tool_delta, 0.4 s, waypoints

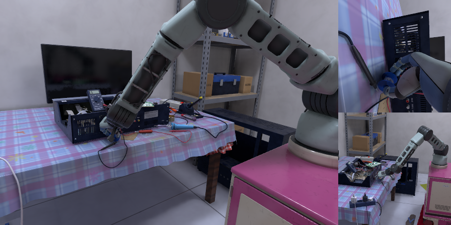R -218 314 787, 13 77 62, -90 -16 40, 34, tips 13 16 104, 20 63 105, 6 63 105, -8 33 55, -18 33 50. Camera 347, 1 26 97, 100 -5 0

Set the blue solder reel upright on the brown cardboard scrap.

R500500500500499501490t500505500i500496500m500495500r500500500l500501499
